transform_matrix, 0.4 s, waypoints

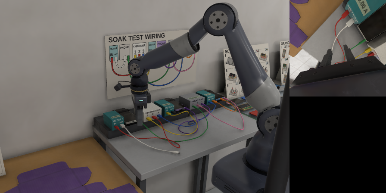R 471 270 111, 0 1 -100, 91 -41 0, 40. Base. Camera -379 798 591, 78 -51 -35, -54 -84 1
matrix: 0.408 0.913 -0.001 0.471 0.913 -0.408 0.005 0.270 0.004 -0.003 -1.000 0.111; gripper: 0.040
base: 0.000 0.000 0.000

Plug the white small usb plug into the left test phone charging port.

matrix: -0.147 0.989 0.005 0.437 0.989 0.147 0.002 0.255 0.001 0.005 -1.000 0.111
